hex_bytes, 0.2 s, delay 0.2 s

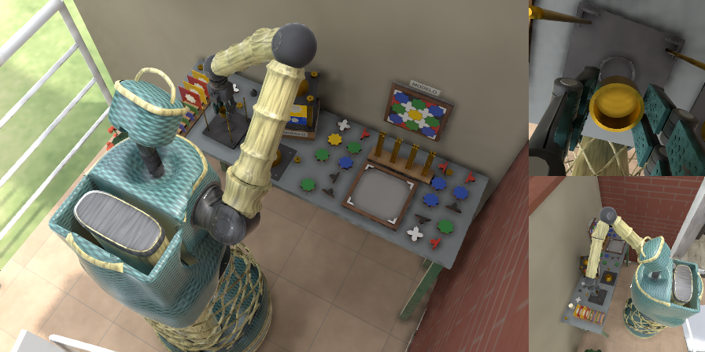R -246 1555 1179, 0 100 -1, 86 0 -50, 44. Base. Camera 1678, -5 87 49, 100 6 0

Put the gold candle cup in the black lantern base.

7F67FC8C9800800800A75800800800
